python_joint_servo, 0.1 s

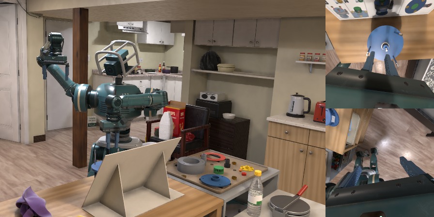R joints -1 134 42 97 -36 112 -144, 297 -292 467, 0 0 -100, 0 -100 0, 110. L joints 104 13 -100 59 -75 91 77, 576 82 195, 1 -1 -100, 54 -84 1, 29. Torso joints 406. Base. Camera 2036 377 652, -98 -5 -18, -6 100 5
right.servo_j([-0.019, 2.345, 0.724, 1.685, -0.633, 1.957, -2.517])
right.gripper.move(0.110)
left.servo_j([1.814, 0.231, -1.751, 1.028, -1.304, 1.581, 1.352])
left.gripper.move(0.029)
torso.move(0.406)
base.move(0.000, 0.000, 0.000)

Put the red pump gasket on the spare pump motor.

left.servo_j([1.877, 0.397, -1.732, 1.249, -1.290, 1.614, 1.358])
